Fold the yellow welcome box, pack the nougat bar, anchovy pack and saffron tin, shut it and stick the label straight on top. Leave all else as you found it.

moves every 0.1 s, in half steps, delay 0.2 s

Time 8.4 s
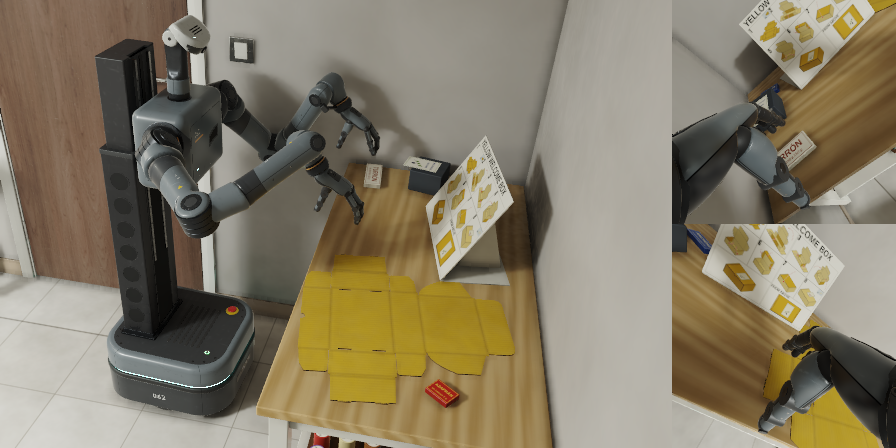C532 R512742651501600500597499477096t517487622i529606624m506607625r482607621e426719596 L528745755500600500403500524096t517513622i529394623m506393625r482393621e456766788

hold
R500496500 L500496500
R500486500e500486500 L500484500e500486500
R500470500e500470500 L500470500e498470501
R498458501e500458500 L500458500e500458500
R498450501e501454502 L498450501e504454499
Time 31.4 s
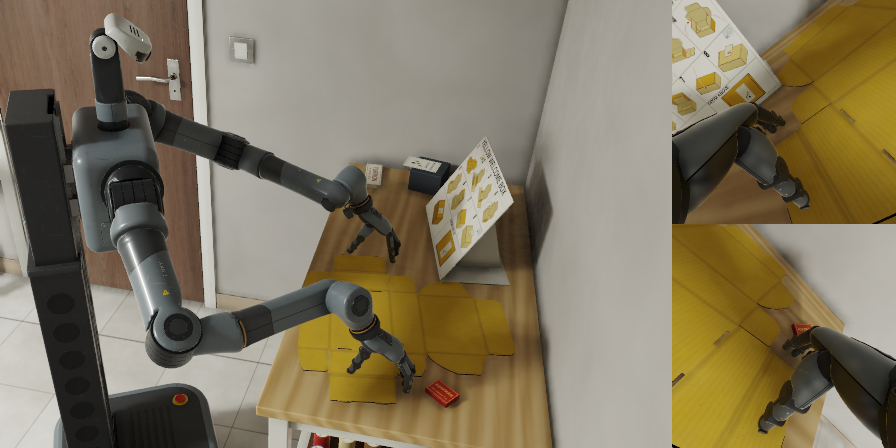C532 R536765519486599500599514499096t517487622i529606623m506607625r482607621e436713481 L537765632486599500401486501096t517513622i529394623m506393625r482393621e436710668

R498504501 L500504500
L498504501
R499504498 L498504501
hold
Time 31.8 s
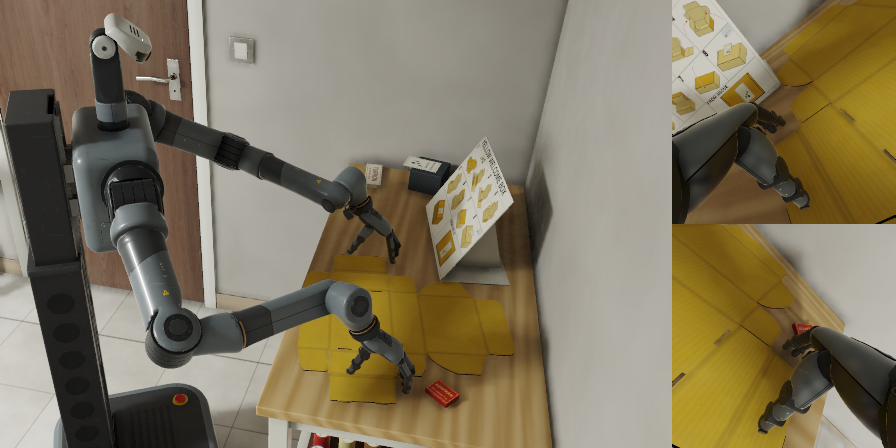C532 R536766519486599500599514499096t517487622i529606623m506607625r482607621e435714481 L537766632486599500401486501096t517513622i529394623m506393625r482393621e436710668

R496504501 L497504500
R480504500 L486504498500502500500
R462502500500504500500 L474504500500504500500
R450500498500506500500 L470502501500504500500
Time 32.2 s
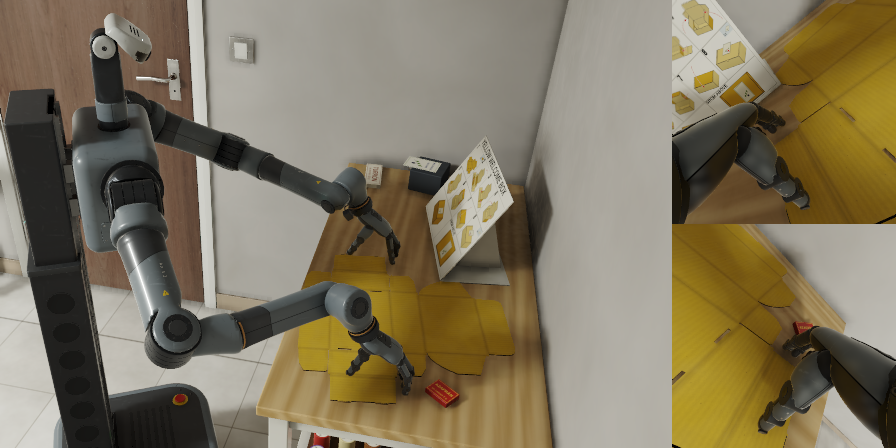C532 R534767519486599500599514499096t517487622i529606623m506607625r482607621e434714481 L535767631486599500401486501096t517513622i529394623m506393625r482393621e435711669

R449502500500504500500 L470502501500504500500
R450504501500504500500 L470504498500506500500
R453504499500506500500 L470504498500506500500
R452504500501506502500 L472504499500504500500
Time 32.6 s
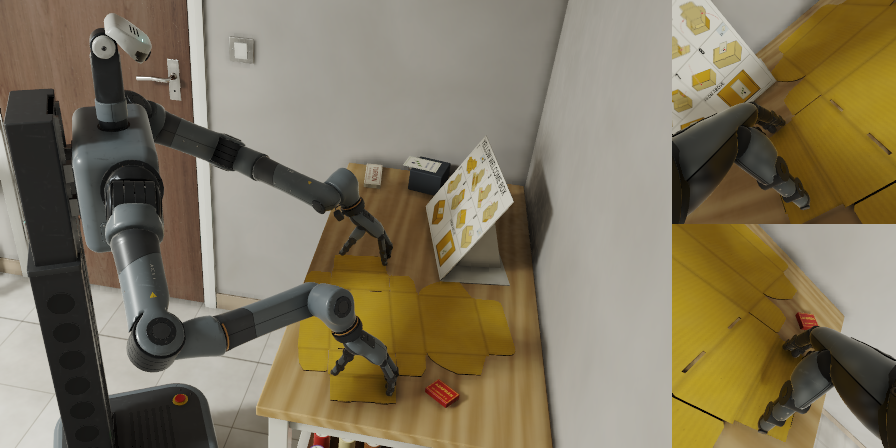C532 R524767519486599500599514496096t517487622i529606623m506607625r482607621e425713477 L530767631486599501401486504096t517513622i529394623m506393625r482393621e431714674

R452502500500504503500 L472502499498504501500
R452504500498504501500 L469502499498506501500
R452504500500506500500 L469504499500506500500
R449504500 L470506501500504500500
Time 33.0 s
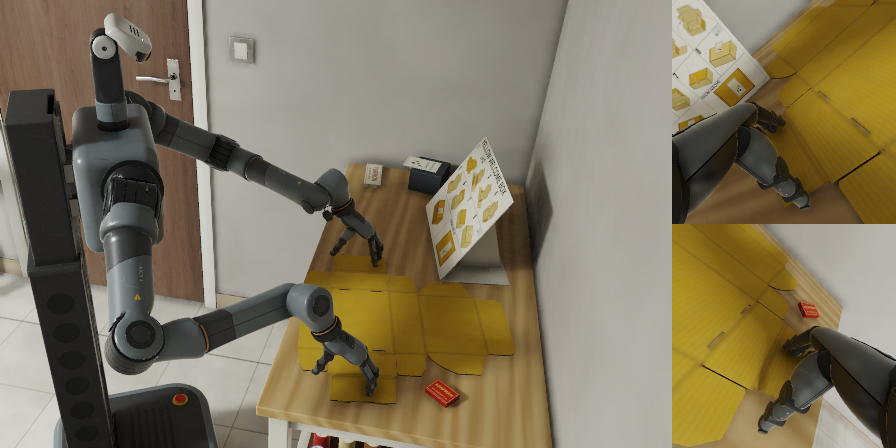C532 R513768519486599501599514491096t517487622i529606623m506608624r482607621e416713475 L522768631486599501401486509096t517513622i529394623m506393625r482393621e427717678

R450502498500504503500 L470504498501504502500
R452500500500506503500m500498501 L472502499501506502500
R452500500501506502500 L472504499500506500500
R452498500501504502500m500498501 L470506498500504500500
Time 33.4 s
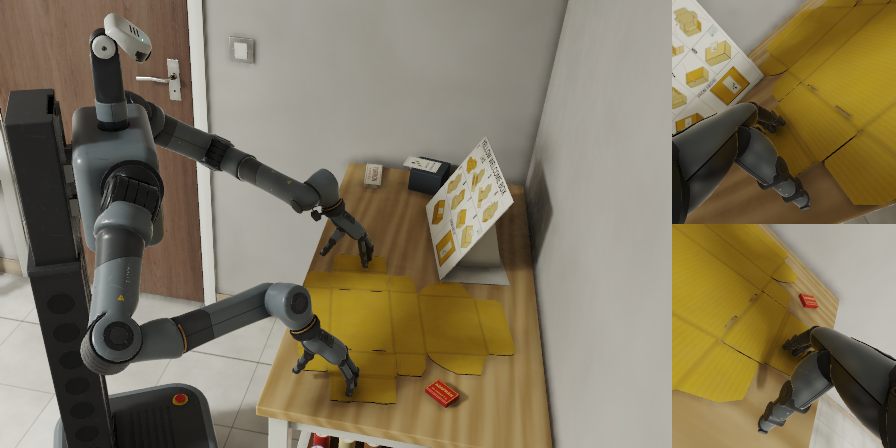C532 R503768519487599501598513488096t517487622i529606623m506608624r482607621e406712473 L517769631486599502402486512096t517513622i529394623m506393625r482393621e422719682

R452498500500504503500m500498500 L470504498500504500500
R456498499498506501500 L473504498498504501500
R460500501m500500499 L477504500500504500500
R476502501500502500500m500501500 L484504500
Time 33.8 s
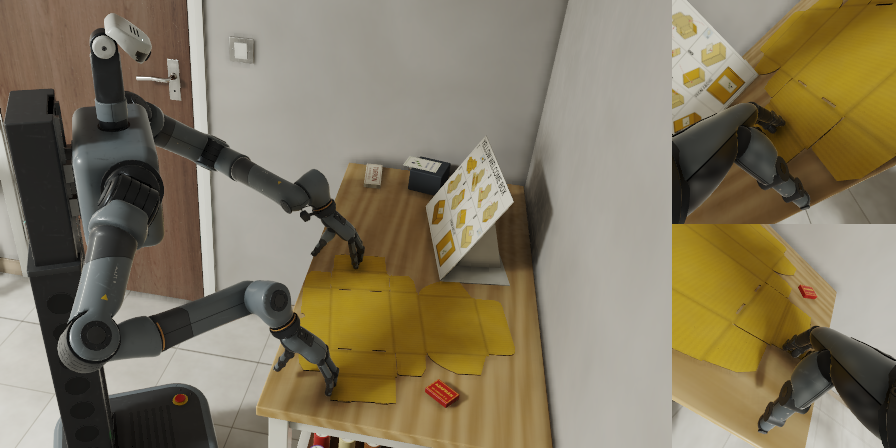C532 R492768519486599502598514484096t517487622i529606623m506606625r482607621e397711473 L510770630487599502402486516096t517513622i529394623m506393625r482393621e418720685

R492504499 L494504499
Rm500501500
hold
hold
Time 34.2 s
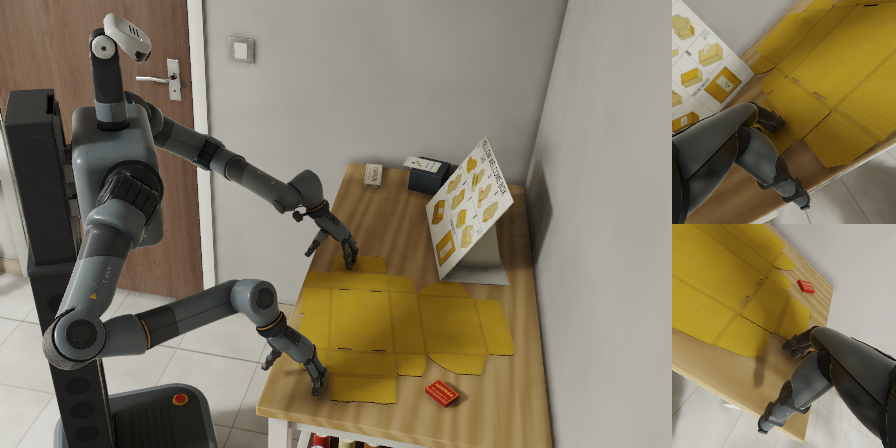C532 R489768519486599502598514483096t517487622i529606623m506607625r482607621e394711474 L508771630487599503402487517096t517513622i529394623m506393625r482393621e417721686

hold
R510472497500498500500 L502472496500502500500m500499500
R520450490502492499500 L500448487498504497500
R524462476507472492500 L479446460495510484500
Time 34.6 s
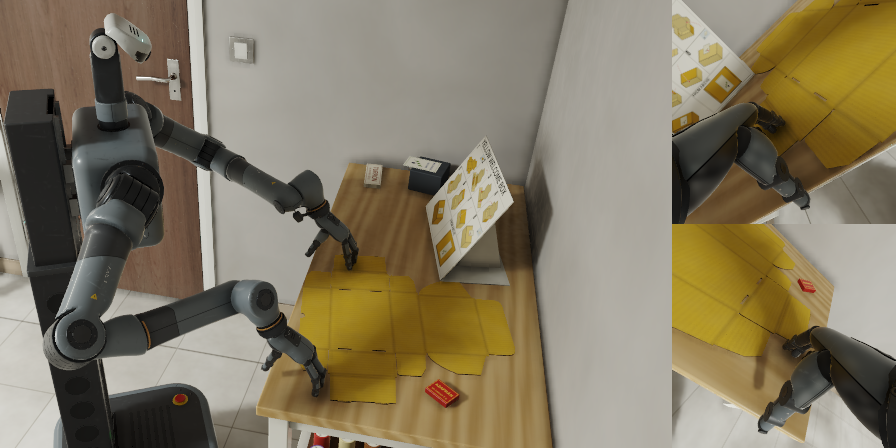C532 R489766519486599502598514483096t517487622i529606623m506607625r482607621e394710473 L508769630487599503402487517096t517513622i529394623m506393625r482393621e417720686

R522486463510454487500 L454458435492516473500
R518496455510448484500 L440466420491520469500
R520500454510448484500 L440470420491520469500
R523502454510446484500 L452478433492518473500
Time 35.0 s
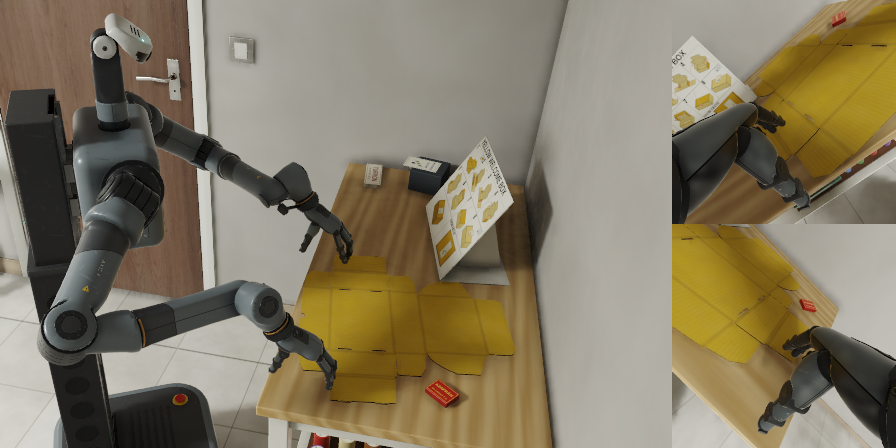C532 R495761511494600506598505518096t517487622i529606623m506607625r482607621e391703471 L499757615507600497405507530096t517513622i529394623m506393625r482393621e411724688

R524502453512446483500e516454485 L465486449494512479500
R524504453513448484500e525486493 L481494472497506490500
R521504456512450486500e530522502 L493496491498504497500
R518502468509458488500
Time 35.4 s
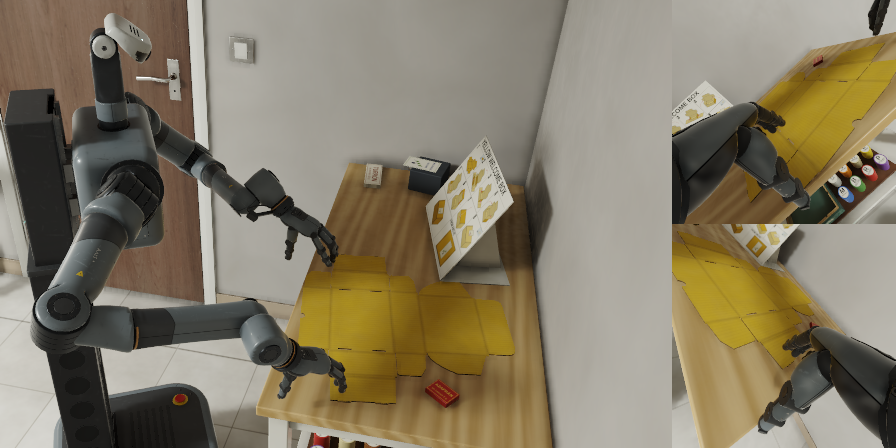C532 R500762503501599513585492551096t517487622i529606623m506607625r482607621e394695468 L493755606519598492409520536096t517513622i529394623m506393625r482393621e405728687

R512502480508468491500
R505500491505482496500
R500500497
L500500500
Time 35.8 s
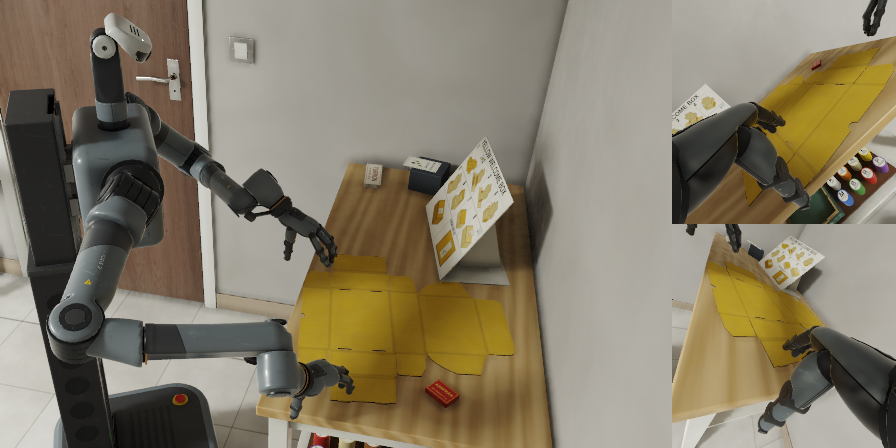C532 R503762498505598520570482570096t517487622i529606623m506607625r482607621e398702469 L493755606519598492409520537096t517513622i529394623m506393625r482393621e405728688

hold
Rt513493497i501509496m500510498r499508497
Rt516484493i501507497m500516495r498515494
Rt515482490i501506497m500516495r499515493
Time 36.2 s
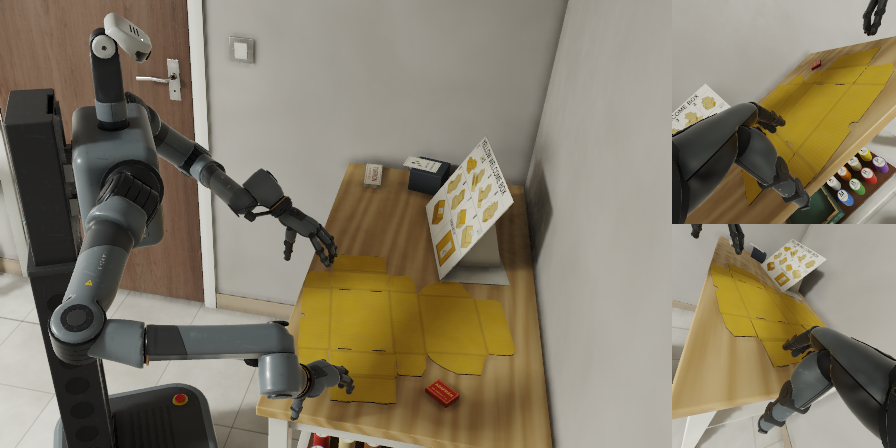C532 R503762498504598520570483570096t524484621i529610622m506612624r482611620e399702469 L493755606519598492409520537096t517513622i529394623m506393625r482393621e405728688

Rt516487491i501506497m500515493r499515492
Rt516492492i501506496m500515492r499514491
Rt517498495m500515492r499513490
Rt517500495i501506497m500511494r499513489
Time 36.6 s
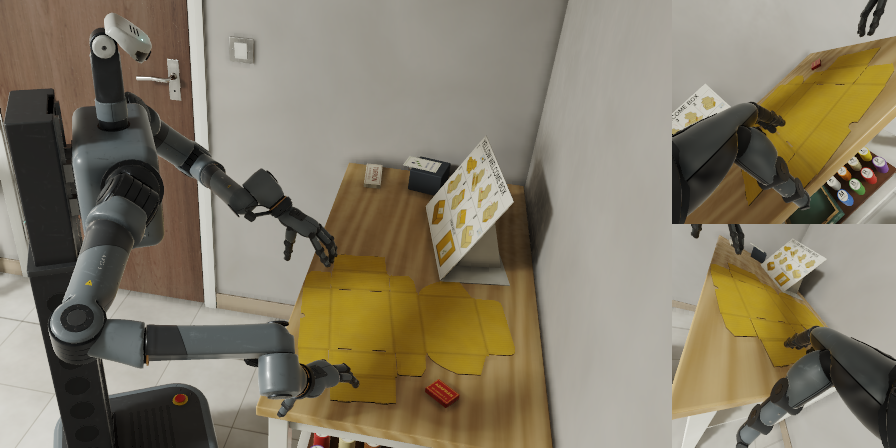C532 R503762498504598520570483570096t544468610i530615619m506633615r480631609e399702469 L493755606519598492409520537096t517513622i529394623m506393625r482393621e405728688

Rt516501494i501506496m500508495r499511490
Rt516500493m500507496r499507493
Rt516501492i501506496m500506496
Rt515502492m500505496
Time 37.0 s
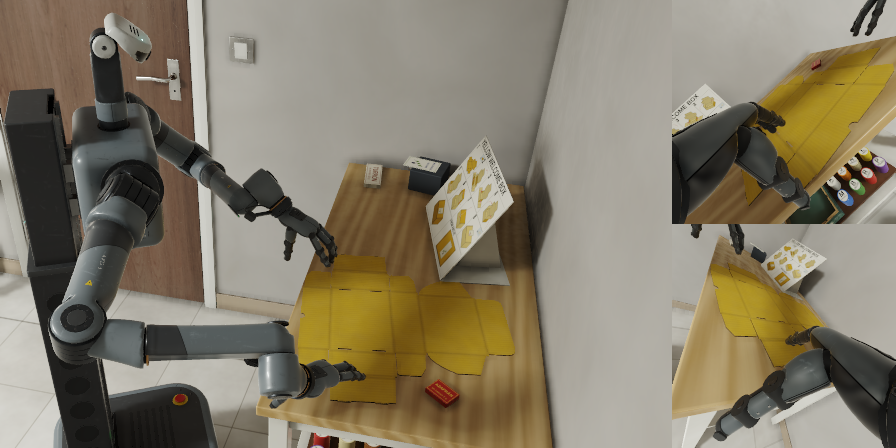C532 R503762498504598520570483570096t565469604i530618618m506645608r478643598e399702469 L493755606519598492409520537096t517513622i529394623m506393625r482393621e405728688

Rt515502491i501506496m500505496
Rt514503490i501506496m500504496
R502502499500498500500t514504490i501506496m500504497 L496502495
R515516496504484499500t513504489i501506496m500503498 L482508474499500496500
